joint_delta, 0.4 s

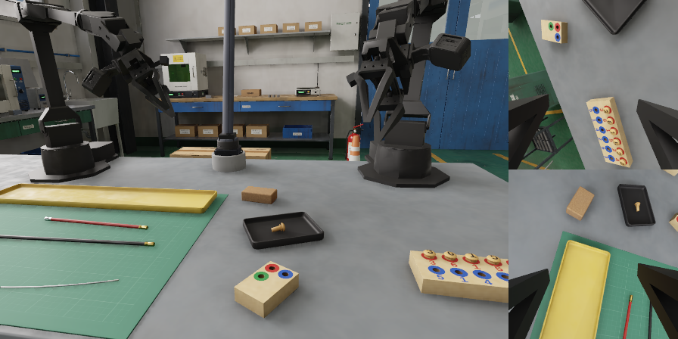R joints 61 -5 108 10 43 128, 254 -73 196, 17 55 -82, 92 20 33, 66. L joints 28 -21 127 -5 39 90, 379 316 178, 53 -22 -82, -70 43 -57, 66. Camera 887 186 255, -95 -12 -28, -12 99 -3

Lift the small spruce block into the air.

L546659465366326272500
